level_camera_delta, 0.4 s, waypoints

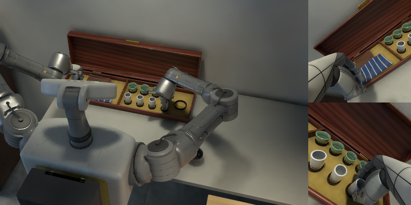R 77 1332 1286, 0 100 0, 23 0 97, 24, tips 15 30 134, 25 70 135, 7 70 135, -11 46 60. L -342 1220 1286, -2 100 -9, -23 -9 -97, 9, tips 17 -38 135, 24 -63 135, 6 -63 136, -11 -64 132. Base. Camera 1382, 1 72 70, 100 -2 0

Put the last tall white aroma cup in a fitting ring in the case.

R500502500500500500498t500499500i500501500m500501500r500499501 L500500500500500500501t500500500i500500500m500500500r500500500 B500499500
